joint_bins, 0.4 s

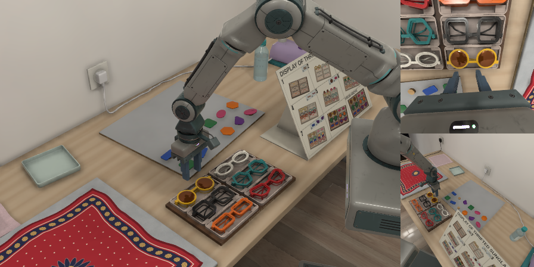R joints -14 52 -11 99 18 32 15, 586 50 853, 0 0 -100, 41 91 0, 40. Torso joints 601. Base. Camera 284 1004 1719, 22 -78 -59, -97 -26 -2

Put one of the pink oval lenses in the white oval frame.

175 129 133 123 119 130 69 148 128 128 128 128
